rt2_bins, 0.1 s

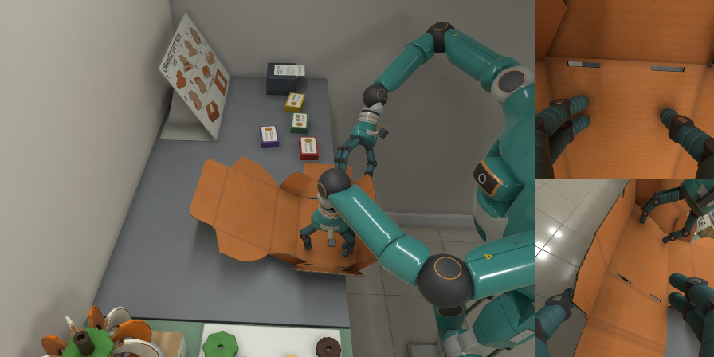R 439 -169 66, 25 76 -60, 75 24 61, 95, tips 0 -57 145, 12 55 147, -12 56 147. L 524 70 20, -2 -8 -100, 100 -6 -2, 75, tips 0 47 145, 12 -46 147, -12 -46 147. Base. Camera 640 808 920, 4 -74 -67, -100 -5 0

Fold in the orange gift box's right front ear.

0 138 134 135 128 128 128 63 128 128 128 128 128 128 128 128 128 128 128 128 128 128 128 110 128 128 128 128 128 128 128 128 128 128 128 128
